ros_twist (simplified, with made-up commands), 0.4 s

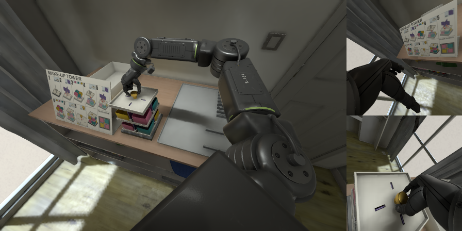R 572 -168 241, -1 -2 -100, 30 95 -2, 16, tips 12 19 104, 13 59 105, 5 37 61, -8 34 55, -18 33 50. L 504 265 305, 0 0 -100, -100 0 0, 81, tips 13 10 103, 18 -89 104, 3 -90 105, -11 -90 102, -24 -88 86. Base. Head -38 49. Camera 116 -47 583, 52 -40 -76, -61 -79 0

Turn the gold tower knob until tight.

right_twist: {linear: {x: 0.000, y: 0.002, z: 0.001}, angular: {x: 0.00, y: 0.02, z: -1.94}}
right_gripper: {position: 0.001}
right_thumb: {thumb_x: 0.002, thumb_y: 0.014, thumb_z: -0.005}
right_index: {index_x: 0.004, index_y: -0.015, index_z: -0.005}
right_middle: {middle_x: 0.000, middle_y: 0.000, middle_z: -0.006}
right_ring: {ring_x: 0.000, ring_y: 0.000, ring_z: -0.003}
right_little: {little_x: 0.002, little_y: 0.003, little_z: -0.003}
left_twist: {linear: {x: 0.000, y: 0.000, z: 0.000}, angular: {x: 0.00, y: 0.00, z: 0.00}}
left_gripper: {position: 0.081}
left_thumb: {thumb_x: 0.000, thumb_y: 0.000, thumb_z: 0.000}
left_index: {index_x: 0.000, index_y: 0.000, index_z: 0.000}
left_middle: {middle_x: 0.000, middle_y: 0.000, middle_z: 0.000}
left_ring: {ring_x: 0.000, ring_y: 0.000, ring_z: 0.000}
left_little: {little_x: 0.000, little_y: 0.000, little_z: 0.000}
cmd_vel: {linear: {x: 0.000, y: 0.000}, angular: {z: 0.000}}
head: {pan: 0.00, tilt: 0.00}
